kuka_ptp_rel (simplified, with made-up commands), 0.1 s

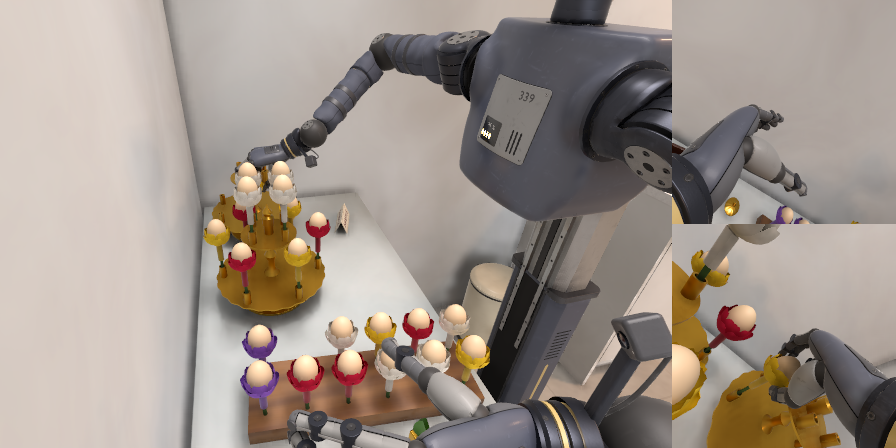R joints 68 84 -106 108 -13 -31 93, 511 -461 214, 36 -19 -91, 93 7 35, 46, tips 15 17 124, 24 78 125, 6 77 125, -10 41 59, -22 41 54. L joints -40 62 24 124 51 0 90, 479 322 407, 54 -83 -16, -84 -53 -10, 96, tips 15 12 123, 21 -106 124, 4 -106 125, -13 -107 122, -28 -104 102. Torso joints 824. Base. Camera 554 507 691, -24 -81 -53, -96 26 3

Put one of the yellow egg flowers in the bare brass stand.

R: PTP_REL {A1 -0.70, A2 -0.17, A3 -0.02, A4 -0.14, A5 -1.34, A6 -0.22, A7 1.27}
R: GRIP(31.0)
L: PTP_REL {A1 -0.12, A2 0.00, A3 0.09, A4 0.03, A5 0.00, A6 0.04, A7 0.00}
